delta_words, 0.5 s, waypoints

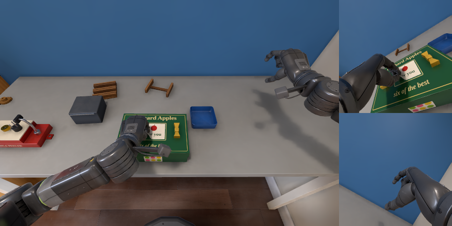R 359 311 505, -8 62 78, -6 -79 62, 46, tips 15 -7 124, 21 68 125, 5 41 64, -10 38 59, -22 37 54. L -88 470 325, 9 92 39, 6 39 -92, 0, tips 15 -41 124, 24 -52 126, 6 -53 124, -10 -43 56, -22 -42 51. Base. Head 0 46. Camera 572, 0 75 66, 100 0 0

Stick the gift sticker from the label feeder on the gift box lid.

R right 0 open 1t500500500i500499500m500500500r500500500l500500500 L right 0 tipaway 0t502492497i498504499m499504498r500500500l500500500 B500500500 E500500
